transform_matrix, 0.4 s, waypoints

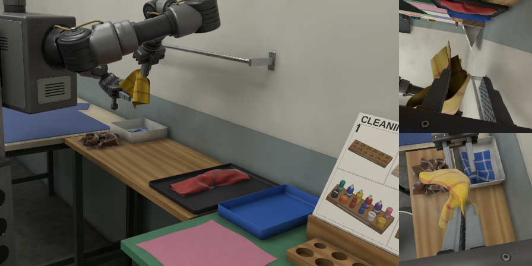R 530 -100 324, 30 46 -83, 94 -29 18, 4. L 585 5 205, -28 -95 -11, 95 -29 7, 41. Base. Camera -818 -1268 598, 80 54 -27, 57 -82 5
right matrix: 0.159 0.941 0.299 0.530 0.839 -0.288 0.462 -0.100 0.521 0.178 -0.835 0.324; gripper: 0.004
left matrix: 0.101 0.954 -0.283 0.585 0.082 -0.291 -0.953 0.005 -0.992 0.073 -0.108 0.205; gripper: 0.041
base: 0.000 0.000 0.000

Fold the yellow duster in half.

right matrix: 0.158 0.941 0.298 0.530 0.839 -0.288 0.463 -0.100 0.521 0.177 -0.835 0.324; gripper: 0.000
left matrix: 0.101 0.954 -0.283 0.585 0.077 -0.291 -0.954 0.005 -0.992 0.075 -0.103 0.205; gripper: 0.030
